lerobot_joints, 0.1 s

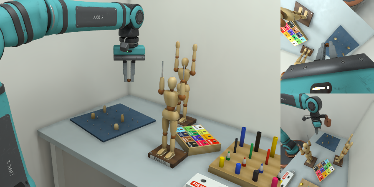R joints -7 -12 105 0 86 -39, 531 60 268, 0 0 -100, -72 70 0, 13. Camera -200 -627 577, 71 61 -34, 66 -75 2
{"j1.pos": -7.2, "j2.pos": -11.9, "j3.pos": 105.4, "j4.pos": 0.1, "j5.pos": 86.4, "j6.pos": -38.7, "grip.pos": 12}

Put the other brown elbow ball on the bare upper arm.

{"j1.pos": -2.1, "j2.pos": -11.5, "j3.pos": 100.5, "j4.pos": -0.2, "j5.pos": 91.0, "j6.pos": -43.8, "grip.pos": 0}
